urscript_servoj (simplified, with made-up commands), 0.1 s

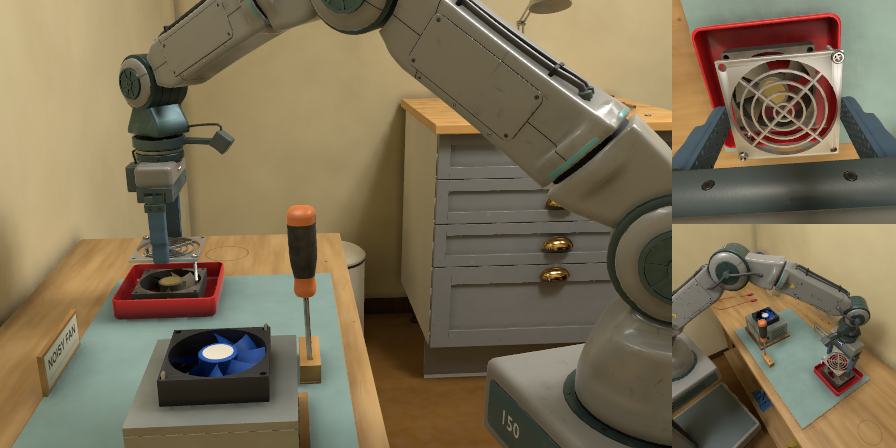R joints 41 47 -11 69 9 64 -40, 488 -469 102, 0 0 -100, 22 97 -1, 91. Torso joints 462. Camera 504 438 408, -27 -91 -30, -96 28 0
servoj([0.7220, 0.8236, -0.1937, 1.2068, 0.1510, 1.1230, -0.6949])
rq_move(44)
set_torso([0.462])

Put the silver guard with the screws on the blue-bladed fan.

servoj([0.6557, 0.6978, -0.2001, 1.3626, 0.1369, 1.0949, -0.6484])
rq_move(67)
